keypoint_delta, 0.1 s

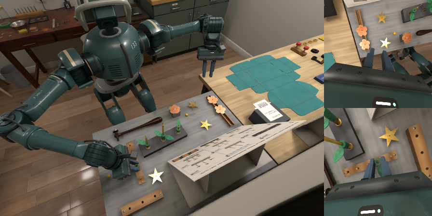R -123 648 197, 42 90 10, 26 -2 -97, 17. L 207 502 584, -1 94 -35, -100 0 2, 22. Base. Camera 694, -2 79 61, 100 2 0

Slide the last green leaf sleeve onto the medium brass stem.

R514468505475510496485507517 L500500500
